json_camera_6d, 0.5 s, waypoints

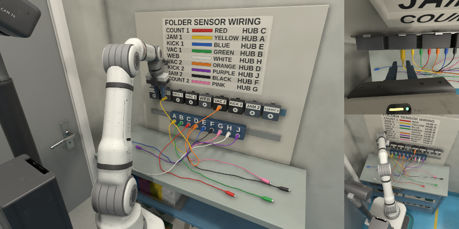R -61 -105 1135, 12 79 60, 89 17 -41, 24. Base. Camera 671, -3 -90 -43
{"arm": {"position": [-0.061, -0.105, 1.135], "rotation": [0.429, -0.584, 0.689, 0.895, 0.170, -0.413], "gripper": 0.024}, "base": [0.000, 0.000, 0.000]}

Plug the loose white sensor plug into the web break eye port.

{"arm": {"position": [-0.139, -0.075, 1.052], "rotation": [0.153, -0.643, 0.751, 0.986, 0.049, -0.159], "gripper": 0.024}, "base": [0.000, 0.000, 0.000]}
